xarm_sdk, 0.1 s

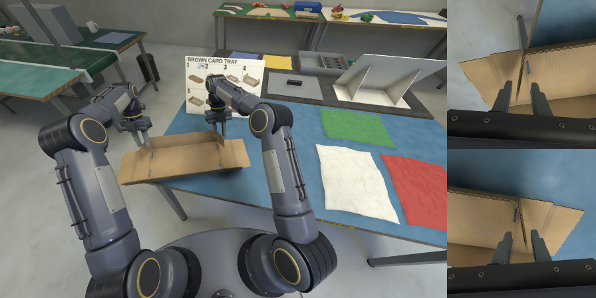R 563 -58 77, -36 -1 -93, 26 -96 -9, 30. L 553 288 77, -36 -1 -93, -19 -98 8, 30. Base. Camera 49 -9 625, 61 -8 -79, -13 -99 0
right.set_servo_cartesian([563.4, -57.6, 77.4, -174.4, 20.1, 16.9])
right.set_gripper_position(230)
left.set_servo_cartesian([553.0, 288.5, 76.6, 174.8, 20.4, -13.0])
left.set_gripper_position(229)
base.move(0.0, 0.0, 0.0)

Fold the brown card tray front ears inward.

right.set_servo_cartesian([569.6, -57.8, 96.6, -175.4, 19.5, 13.6])
left.set_servo_cartesian([559.2, 289.5, 95.7, 175.4, 19.5, -9.8])
